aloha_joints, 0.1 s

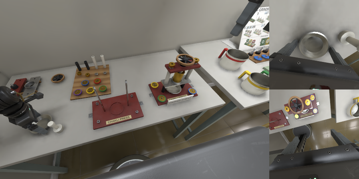R joints -1 147 19 108 -80 58 124, 358 -427 409, 0 0 -100, 0 -100 0, 110. L joints 108 55 -124 119 -69 1 -89, 436 382 21, 0 0 -100, -87 -50 0, 110. Torso joints 667. Base. Camera 124 -18 537, 61 -15 -78, -24 -97 0
[1.893, 0.960, -2.160, 2.073, -1.200, 0.012, -1.559, 1.00, -0.012, 2.559, 0.340, 1.878, -1.402, 1.012, 2.163, 1.00, 0.667, 0.000, 0.000, 0.000]

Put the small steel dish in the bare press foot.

[1.882, 0.962, -2.161, 2.071, -1.193, 0.001, -1.564, 1.00, -0.013, 2.559, 0.340, 1.878, -1.402, 1.012, 2.163, 1.00, 0.667, 0.000, 0.000, 0.000]
